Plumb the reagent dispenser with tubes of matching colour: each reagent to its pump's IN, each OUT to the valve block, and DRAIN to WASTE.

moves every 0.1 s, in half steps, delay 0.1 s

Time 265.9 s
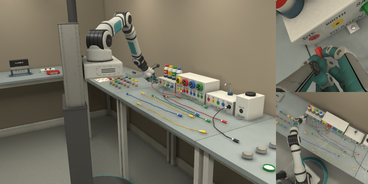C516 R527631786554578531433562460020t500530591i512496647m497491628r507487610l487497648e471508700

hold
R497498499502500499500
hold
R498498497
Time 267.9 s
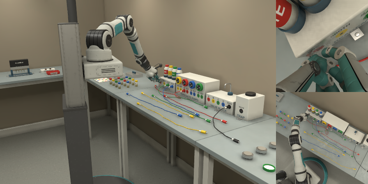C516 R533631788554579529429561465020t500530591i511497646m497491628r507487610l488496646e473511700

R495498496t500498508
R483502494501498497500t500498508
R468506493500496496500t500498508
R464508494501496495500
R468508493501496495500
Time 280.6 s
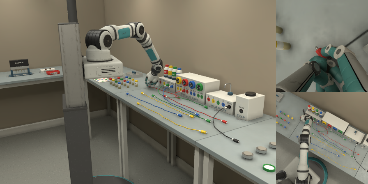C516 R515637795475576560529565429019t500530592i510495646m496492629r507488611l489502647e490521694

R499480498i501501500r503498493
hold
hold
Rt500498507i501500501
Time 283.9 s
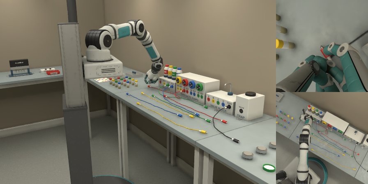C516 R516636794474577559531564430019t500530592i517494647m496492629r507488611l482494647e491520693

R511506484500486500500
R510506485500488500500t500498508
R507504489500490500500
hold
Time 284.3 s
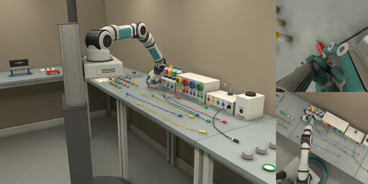C516 R519637792468577556537564433020t500530594i517494647m496492629r507488611l482494647e493524692

hold
Rt500497506
Rt500497505
R497498499
R492504510
R486512520t500498507
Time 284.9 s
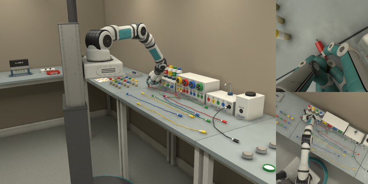C516 R518638792468577556538564433019t500530591i517494647m496492629r507488611l482494647e493525692

R487518517
R492520507t500498508
R498512501
Rt500498507
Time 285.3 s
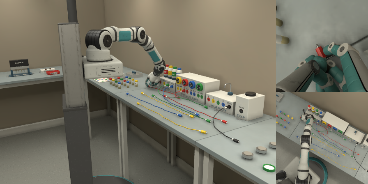C516 R516642796468577556538564433019t500530593i517494647m496491629r507488611l482494647e492531693

hold
Rt500498506
Rt500497505i497501500l503501500
hold
Rt500497506i497501500l503501500
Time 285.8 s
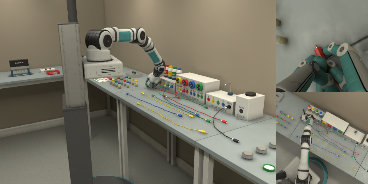C516 R517642796468577556538564433019t500530591i515495647m496492629r507488611l484495647e492531693

Rt500498507i497501500l503501500
Ri497501500l503501500
Rt500498508l503501500
Ri497501500l503501500
R498498497t500498507i495502498
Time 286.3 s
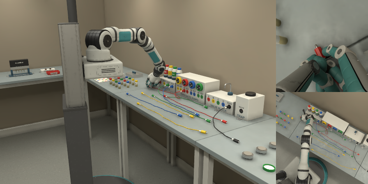C516 R517642796468577556538564433019t500530593i513496647m496492629r507488611l486495648e492531693

Ri494502498l504502499
Rt500498506i493502497l506502498
Rt500497505i494502496l507502496
Ri495502497
hold
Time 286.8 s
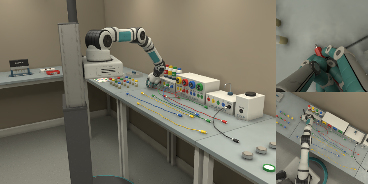C516 R517642796468577556538564433019t500530592i512496647m496492629r507488611l486496648e492531693

hold
R498496497
hold
R499494498
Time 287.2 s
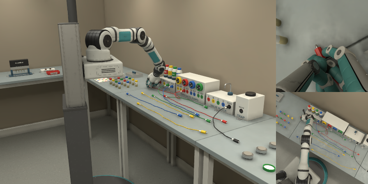C516 R516642796468577556538564433019t500529592i513497647m496491629r507488611l487497647e492531693

R499492498
R499486498
R499482498
R499476498
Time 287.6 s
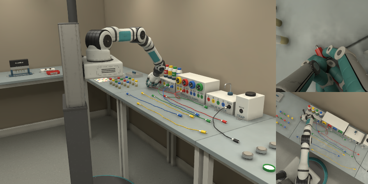C516 R517641796468577556538564433019t500529591i513498647m496492629r507488611l487497647e492529693

R498474497
R498472497
R498474497
R499482498
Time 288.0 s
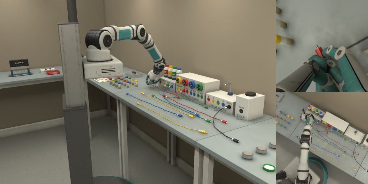C516 R516636796468577556538564433019t500529592i513498647m496491629r507488611l487497647e492524693

hold
hold
hold
R498492497501508502500
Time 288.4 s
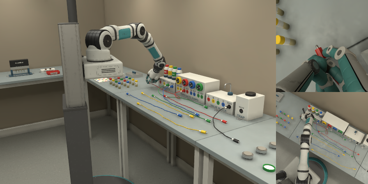C516 R517634796468577556538564433019t500529591i513498647m496491629r507488611l487497647e492524693

R497486495499520503500
R497480490496534505500
R498476485494546506500
R498478478494554506500
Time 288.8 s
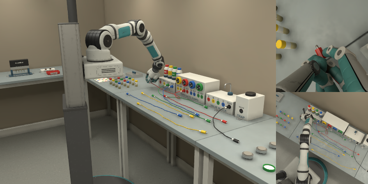C516 R517631794479577560519564425019t500529591i513498647m496491629r507488611l487497647e489514693

R500484469493558504500
R502488464491560501500
R504490463487560498500
R505494465489560497500
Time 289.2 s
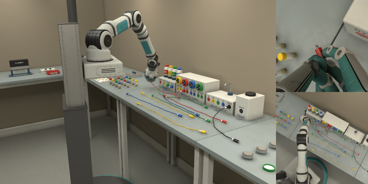C516 R518629789501580560488560421019t500529592i513498647m496491629r507488611l487497647e483501692

R508496470490558494500
R512500477491558493500
R513502487498560492500
R515506498503560489500
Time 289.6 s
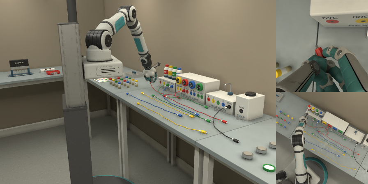C516 R521629783527583548457555429019t500529591i513498647m496492629r507488611l487497647e476498694

R520506509507556489500
R521508511507548489500
R519506512507540491500
R512504509506530494500
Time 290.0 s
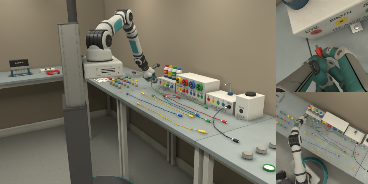C516 R526631785550579537438562452019t500529592i513498647m496491629r507488611l487497647e472505699

R507502508504520495500
R504498502501510497500
R500498500500504500500
R499496498
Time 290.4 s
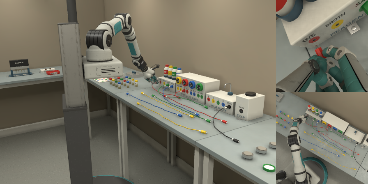C516 R528632786556577531433564462019t500529592i513498647m496491629r507488611l487497647e471508700

hold
R499496498
R503496501499502498500
R507496500497506499500
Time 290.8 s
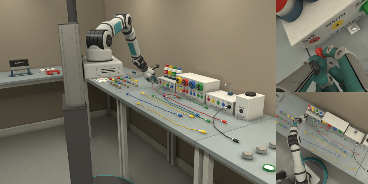C516 R528631786556577531433564462019t500529591i513498647m496491629r507488611l487497647e471509700

R508498502
R508498502
R508498502
R508496502
